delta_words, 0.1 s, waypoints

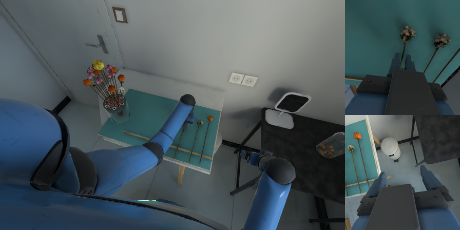R 364 655 242, 20 85 49, 93 0 -38, 94. L 74 794 495, -1 100 0, 95 0 -32, 18. Base. Head 22 54. Camera 833, 0 81 59, 100 0 0

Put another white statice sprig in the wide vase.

R right 0 tipnear 1 L right 1 down 15 tipright 1 B500500500 E501500
